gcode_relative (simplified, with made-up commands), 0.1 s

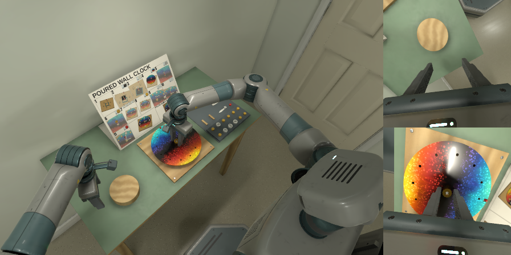R 600 -118 42, 0 0 -100, 100 7 0, 32. L 586 286 155, 0 0 -100, -90 44 0, 80. Base. Camera 198 318 980, 35 -47 -81, -73 -68 8

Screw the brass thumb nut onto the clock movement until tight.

T1 G91 G1 X-0.1 Y-0.6 Z-0.4 A0.4 B0.0 C11.9 S32.3
